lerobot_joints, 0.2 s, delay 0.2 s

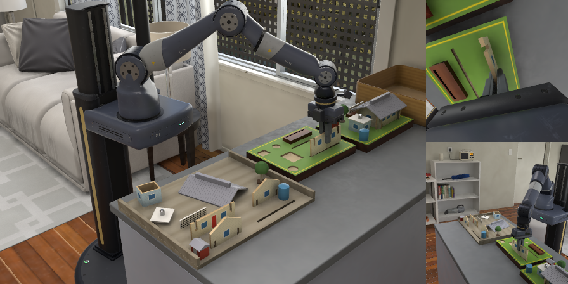R joints -29 68 46 -1 61 -50, 619 305 70, 7 2 -100, 98 -18 7, 5. Torso joints 544. Base. Camera 1328 -1075 822, -59 68 -44, 77 64 -3
{"j1.pos": -28.9, "j2.pos": 68.4, "j3.pos": 46.4, "j4.pos": -1.2, "j5.pos": 61.1, "j6.pos": -50.3, "grip.pos": 5, "t1.pos": 544.4, "forward.pos": 0.0, "left.pos": 0.0, "turn_left.pos": 0.0}

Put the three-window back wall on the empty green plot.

{"j1.pos": -29.0, "j2.pos": 68.4, "j3.pos": 47.1, "j4.pos": -1.4, "j5.pos": 60.1, "j6.pos": -50.1, "grip.pos": 0, "t1.pos": 544.4, "forward.pos": 0.0, "left.pos": 0.1, "turn_left.pos": 0.0}
